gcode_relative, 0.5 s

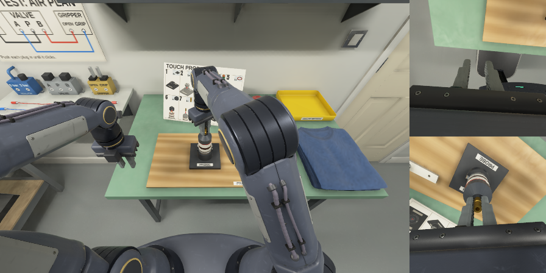R 508 0 190, 0 0 -100, -58 81 0, 12. L 357 259 190, -1 0 -100, 1 -100 0, 25. Base. Head 0 49. Camera 50 1 683, 66 0 -76, 0 -100 0

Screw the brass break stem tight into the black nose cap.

T1 G91 G1 X0.0 Y0.0 Z0.0 A0.0 B0.0 C-0.2 S24.3
